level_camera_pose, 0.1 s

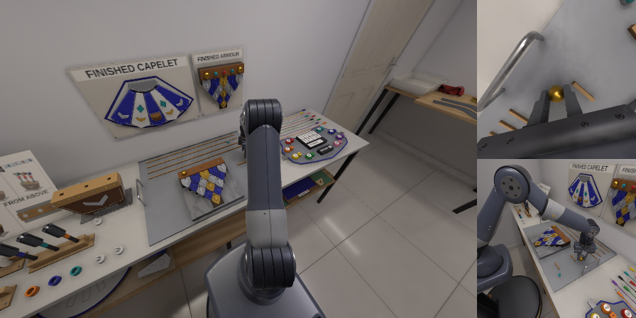R 43 634 652, -1 100 0, -6 0 -100, 26. Base. Camera 675, 0 72 70, 100 0 0
R511658413499600500494500400026 B500500500

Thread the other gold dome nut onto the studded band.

R502653408499600500534500406017
